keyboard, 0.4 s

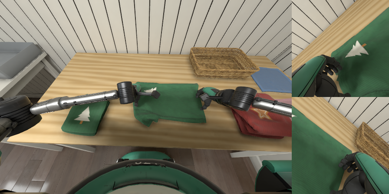R 297 452 282, 0 100 2, 5 -2 100, 62, tips 15 8 124, 21 85 125, 4 86 125, -13 85 122, -28 88 109. L -47 449 301, -1 100 1, -6 1 -100, 62, tips 15 -9 124, 21 -86 125, 4 -85 125, -13 -86 121, -27 -88 109. Base. Head 0 49. Camera 498, 0 82 57, 100 0 0

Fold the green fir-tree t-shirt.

R> a3 f22 w1 L> d1 f21 w1
